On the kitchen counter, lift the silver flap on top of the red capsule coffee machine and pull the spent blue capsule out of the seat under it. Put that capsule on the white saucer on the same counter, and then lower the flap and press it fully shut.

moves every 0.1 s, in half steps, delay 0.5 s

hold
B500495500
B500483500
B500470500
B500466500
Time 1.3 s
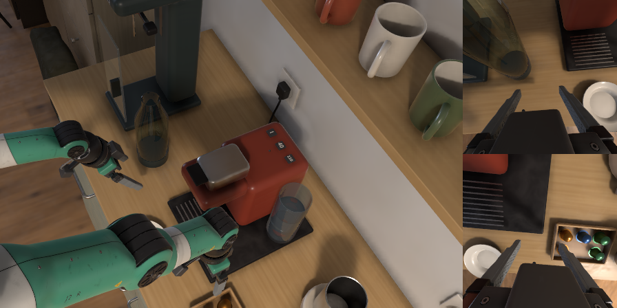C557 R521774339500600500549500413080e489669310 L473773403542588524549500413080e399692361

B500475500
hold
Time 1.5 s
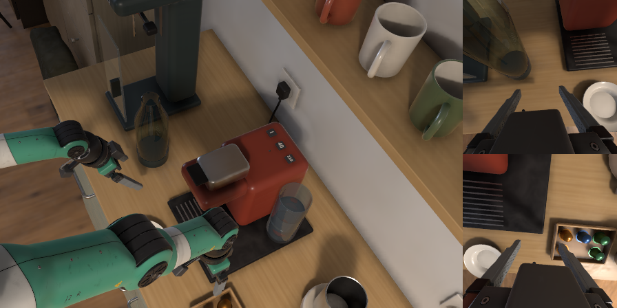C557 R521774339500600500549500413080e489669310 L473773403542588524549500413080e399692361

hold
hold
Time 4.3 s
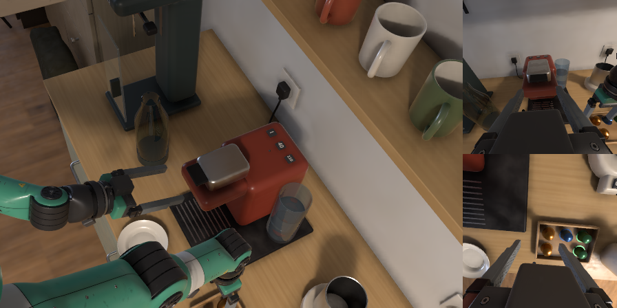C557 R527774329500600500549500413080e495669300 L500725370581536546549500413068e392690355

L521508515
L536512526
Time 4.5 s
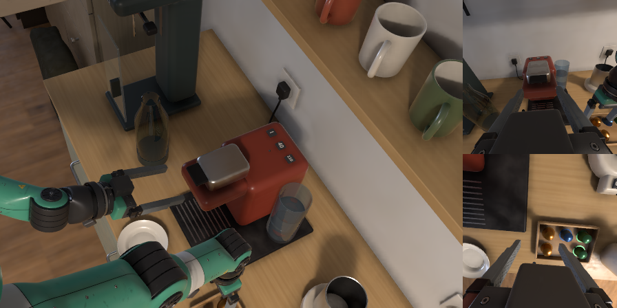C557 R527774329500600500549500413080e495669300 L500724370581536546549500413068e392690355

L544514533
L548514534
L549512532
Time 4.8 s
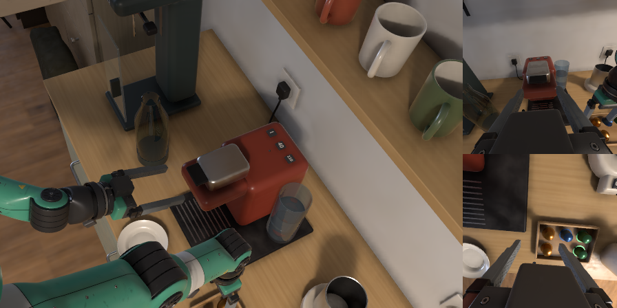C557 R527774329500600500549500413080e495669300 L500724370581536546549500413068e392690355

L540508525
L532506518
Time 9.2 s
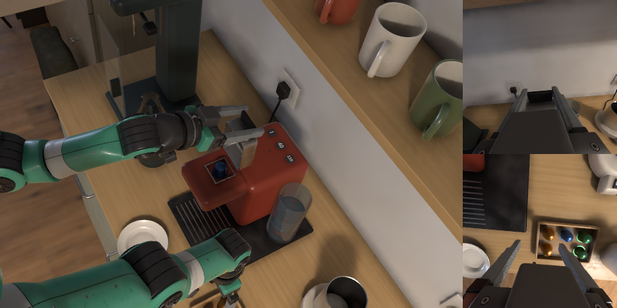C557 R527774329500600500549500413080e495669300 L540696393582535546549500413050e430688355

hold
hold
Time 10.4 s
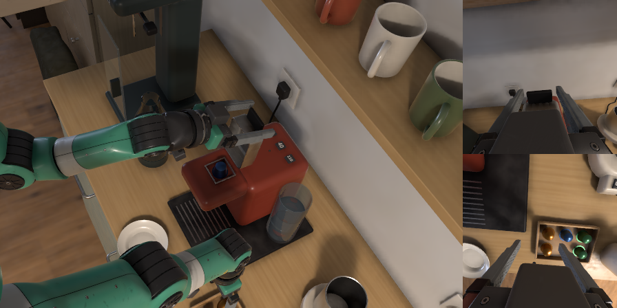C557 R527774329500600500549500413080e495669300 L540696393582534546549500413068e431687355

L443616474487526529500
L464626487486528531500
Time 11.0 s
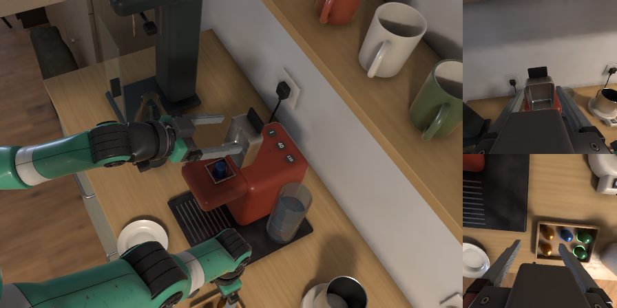C557 R527774329500600500549500413080e495669300 L524703384582542539543501410054e413691352

L496524499498506506500
L498514499
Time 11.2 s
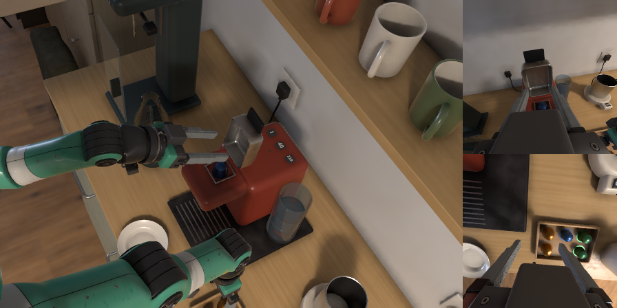C557 R527774329500600500549500413080e495669300 L521715383580552530534501406047e412691353

L500508500499502502500
hold
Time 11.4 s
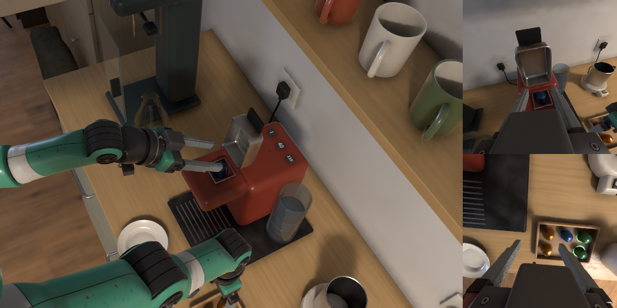C557 R527774329500600500549500413080e495669300 L520721383579555526530500405047e412691353

hold
hold
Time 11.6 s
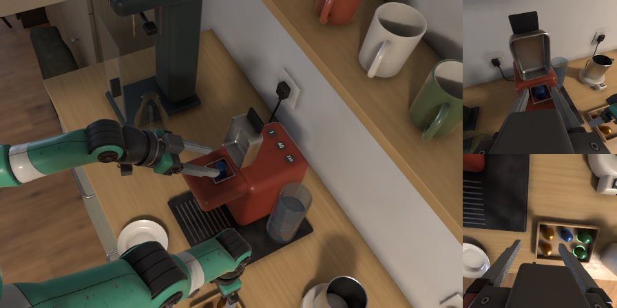C557 R527774329500600500549500413080e495669300 L519724383578558523528500404047e412691353

L508506502
L517512505
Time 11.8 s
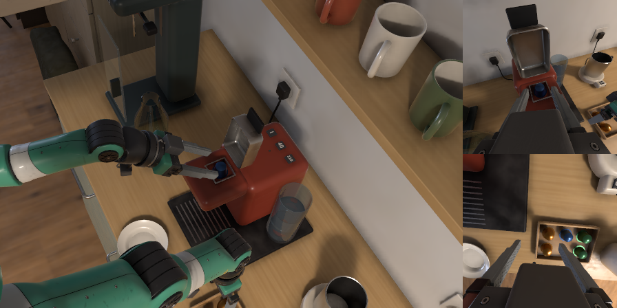C557 R527774329500600500549500413080e495669300 L519725383578558522527500404047e412691353

L527520508
L532522510
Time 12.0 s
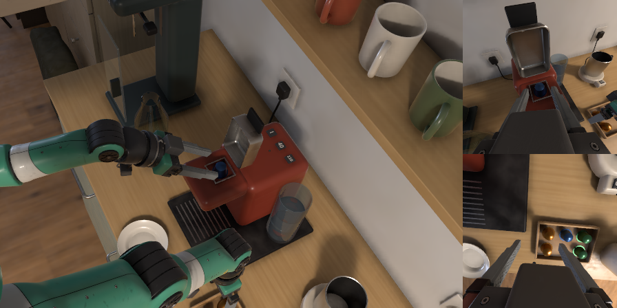C557 R527774329500600500549500413080e495669300 L519725383578559522527500404047e412691353

L529522509
L525516508
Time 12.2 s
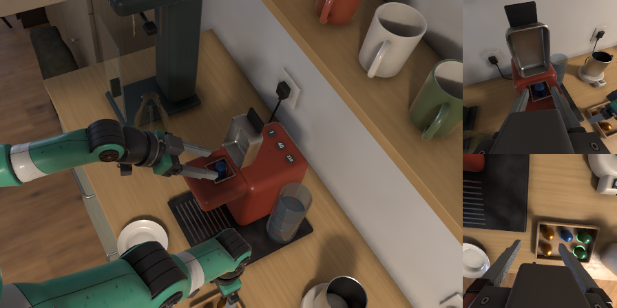C557 R527774329500600500549500413080e495669300 L520726383578559522527500404047e412691353

L517512505
L511508504
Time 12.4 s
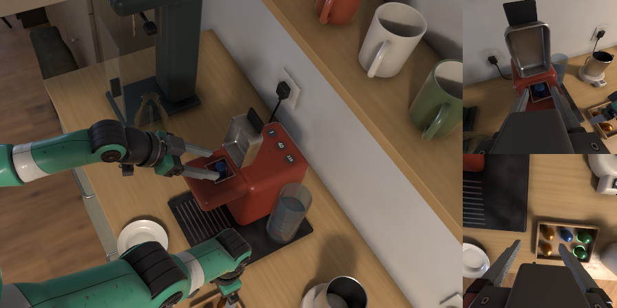C557 R527774329500600500549500413080e495669300 L521727383578559522527500404047e414691354

hold
hold
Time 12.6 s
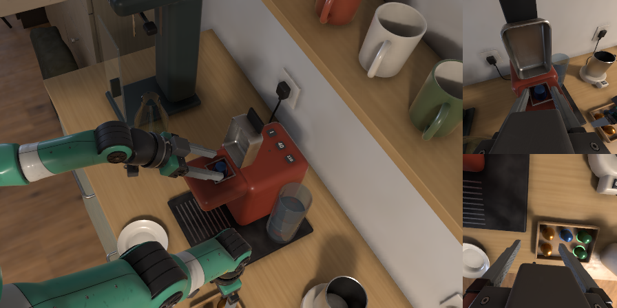C557 R527774329500600500549500413080e495669300 L524729384578559522527500404047e417691354

hold
L502500501500500500477
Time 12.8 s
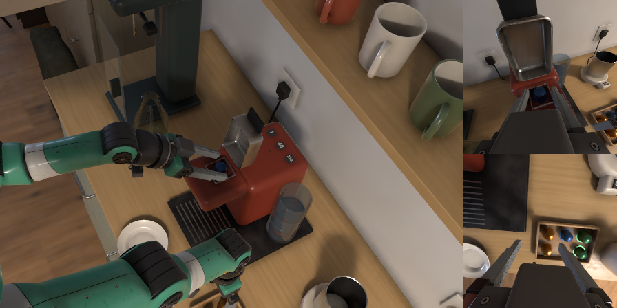C557 R527774329500600500549500413080e495669300 L526730385578559522527500404047e418691355

hold
hold
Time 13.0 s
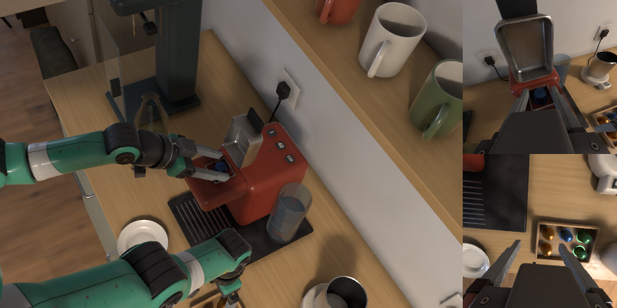C557 R527774329500600500549500413080e495669300 L526730385578559522527500404047e419690355

hold
L500502500500500500497
hold
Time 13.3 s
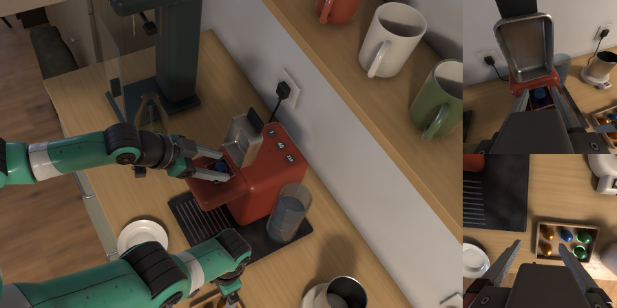C557 R527774329500600500549500413080e495669300 L526730385578559522527500404047e419690355

hold
hold
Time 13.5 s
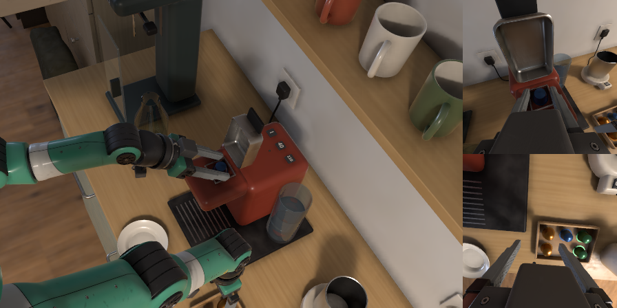C557 R527774329500600500549500413080e495669300 L526730385578559522527500404028e419690355

L501486498500500500496
L497472497
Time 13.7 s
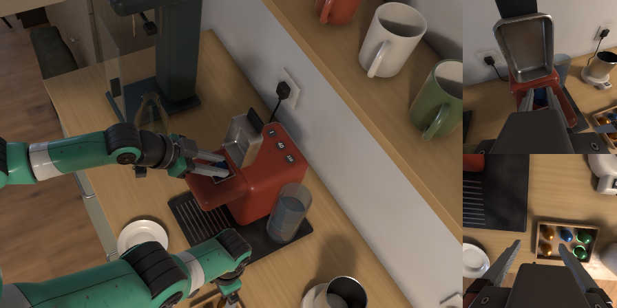C557 R527774329500600500549500413080e495669300 L526730385578559522527500404025e419690355

L481460488
L457462476500502500500
L425476458500504500500
L401492442500506500500
L385510433500508500500
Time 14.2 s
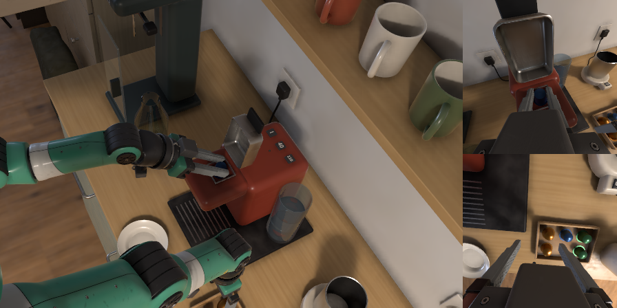C557 R527774329500600500549500413080e495669300 L526730385578559522527500404025e419690355

L377528431500510500500
L382552434500510500500
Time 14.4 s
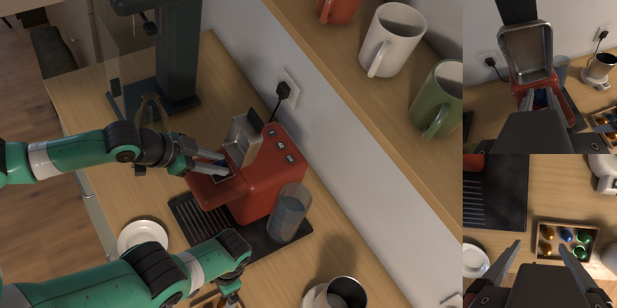C557 R527774329500600500549500413080e495669300 L524726384578559522527500404025e417691354

L391576441500510500500
L406600452500508500500
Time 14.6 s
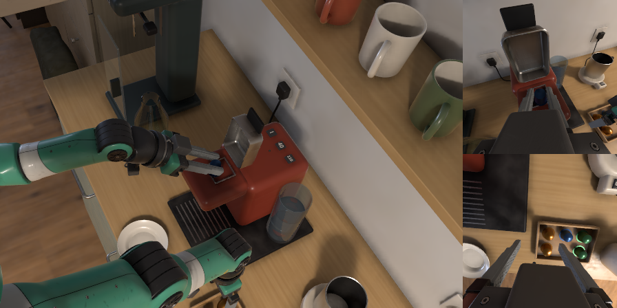C557 R527774329500600500549500413080e495669300 L520724381578559521526500403025e410692352

L422618461500508500500
L436632470500508500500
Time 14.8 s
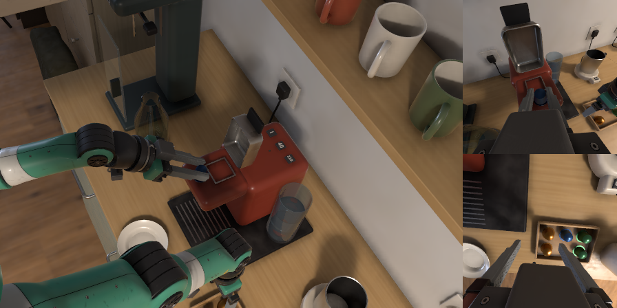C557 R527774329500600500549500413080e495669300 L511725376579559520524500403025e400692350

L445638475
L454638480499506502500
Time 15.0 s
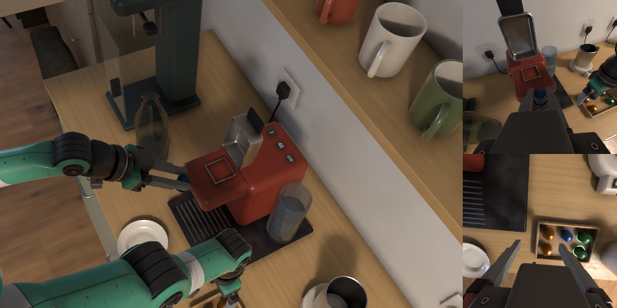C557 R527774329500600500549500413080e495669300 L502729371579559517521500402025e391690349

L461628484
L472602489499504502500
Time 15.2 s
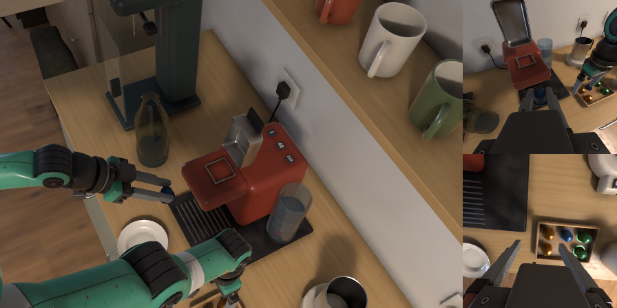C557 R527774329500600500549500413080e495669300 L495736367579559516519500402025e385689348

L482576490497504501500
L489556495500502500500
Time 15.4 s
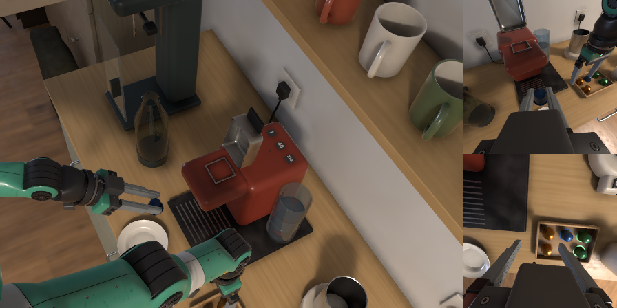C557 R527774329500600500549500413080e495669300 L490746365580558514517500402025e384689348

L493546496
L496542499
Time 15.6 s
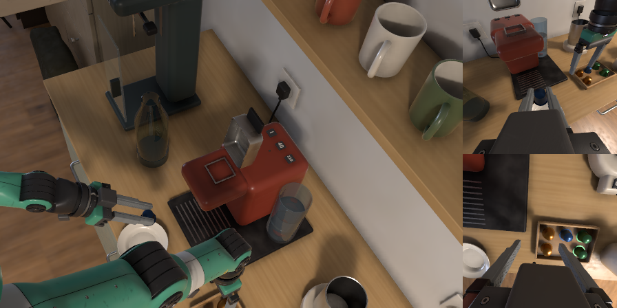C557 R527774329500600500549500413080e495669300 L487757364580558513516500401025e386689349

L496542499
L498536499
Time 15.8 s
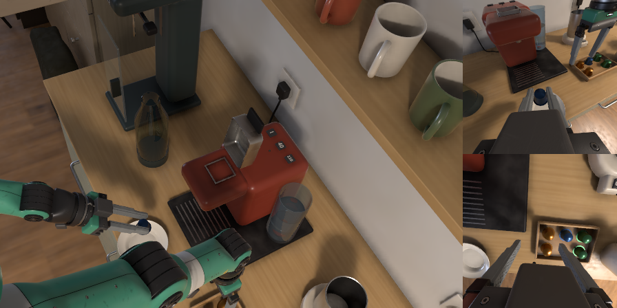C557 R527774329500600500549500413080e495669300 L484766363580559512515500401025e389690349

L500526500
L500514500
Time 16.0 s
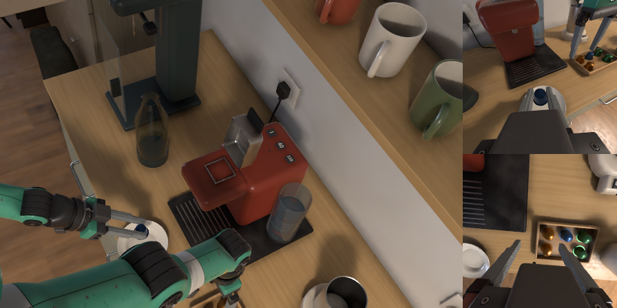C557 R527774329500600500549500413080e495669300 L484770362580559511514500401025e391690349

hold
hold
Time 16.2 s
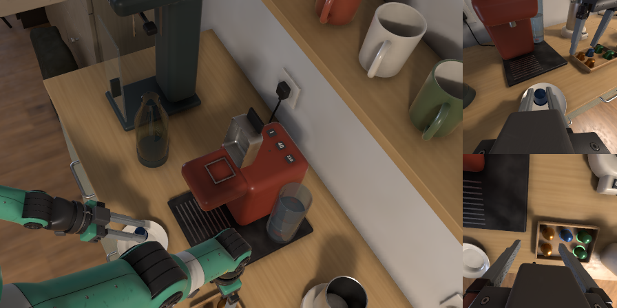C557 R527774329500600500549500413080e495669300 L483772362580559511514500401025e394691349

hold
hold
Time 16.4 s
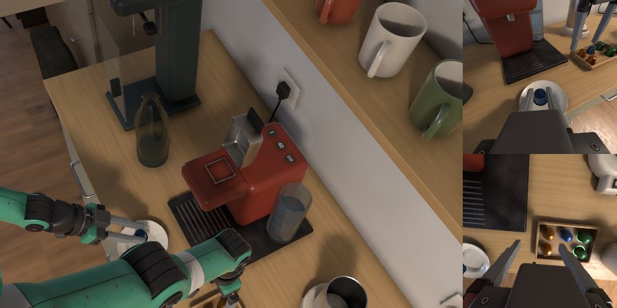C557 R527774329500600500549500413080e495669300 L483775362580558511514500401025e396691350

L500502500
L501508498
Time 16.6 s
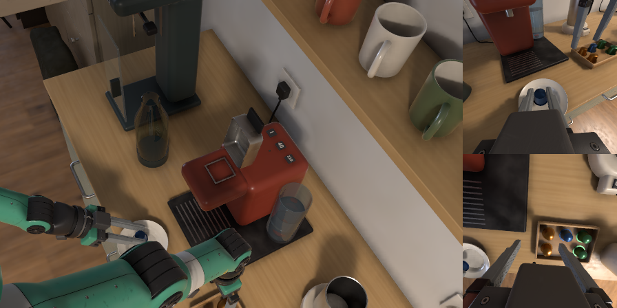C557 R527774329500600500549500413080e495669300 L483776362580559512514500401025e397691350

L503518499
L503526497
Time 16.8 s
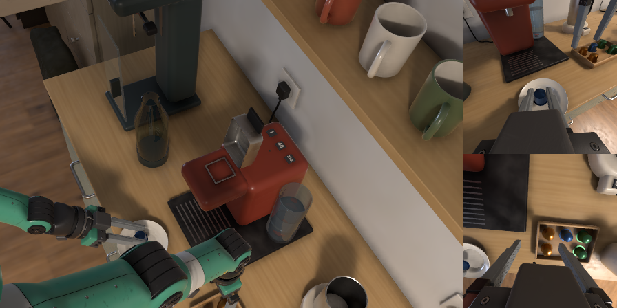C557 R527774329500600500549500413080e495669300 L483776362580559512514500401025e397691350

L505530497
L505530497
L503526497
